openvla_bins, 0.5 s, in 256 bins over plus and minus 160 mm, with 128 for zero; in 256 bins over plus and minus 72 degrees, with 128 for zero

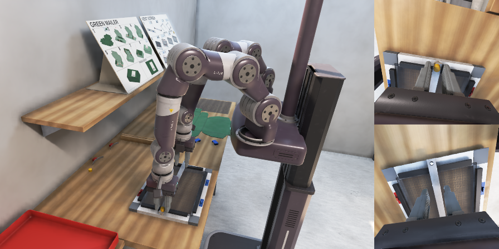R -22 162 1066, -4 90 44, 97 15 -21, 33. L -83 280 856, -4 90 44, -97 -14 21, 26. Base. Camera 681, 4 -90 -44

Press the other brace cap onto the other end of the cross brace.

128 128 128 128 128 128 89 128 114 121 128 128 128 70 128 128 128
